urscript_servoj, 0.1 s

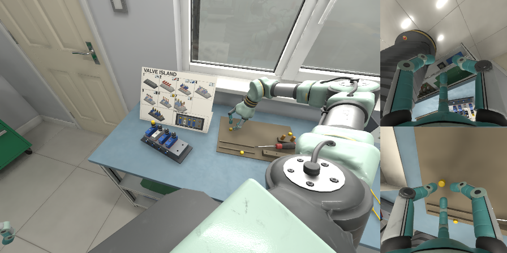R joints 65 87 -87 85 -98 68 -38, 385 -587 827, 18 14 -97, -96 -20 -21, 30, tips 0 -23 147, 20 12 146, -20 11 147. L joints 87 62 -83 125 -128 117 55, 391 289 960, 0 1 -100, 86 51 0, 41, tips 0 28 146, 25 -14 147, -25 -15 147. Torso joints 356. Base. Head -38 46. Camera 88 -51 1392, 55 -43 -72, -61 -79 0
servoj([1.1305, 1.5251, -1.5124, 1.4900, -1.7100, 1.1932, -0.6629]) # right
rq_move(201) # right
set_thumb([0.000, -0.023, 0.147]) # right
set_index([0.020, 0.012, 0.146]) # right
set_middle([-0.020, 0.011, 0.147]) # right
servoj([1.5181, 1.0759, -1.4421, 2.1901, -2.2265, 2.0380, 0.9669]) # left
rq_move(181) # left
set_thumb([0.000, 0.028, 0.146]) # left
set_index([0.025, -0.014, 0.147]) # left
set_middle([-0.025, -0.015, 0.147]) # left
set_torso([0.356])
set_base([0.000, 0.000, 0.0000])
set_head([-0.6581, 0.7981])

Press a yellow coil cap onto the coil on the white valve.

servoj([1.2564, 1.4529, -1.6077, 1.4898, -1.9085, 1.3558, -0.5108]) # right
set_thumb([0.000, -0.022, 0.147]) # right
set_index([0.020, 0.011, 0.146]) # right
servoj([1.5121, 1.0767, -1.4430, 2.1908, -2.2292, 2.0324, 0.9696]) # left
rq_move(180) # left
set_middle([-0.026, -0.015, 0.147]) # left
set_torso([0.359])
set_base([0.000, 0.000, 0.0005])
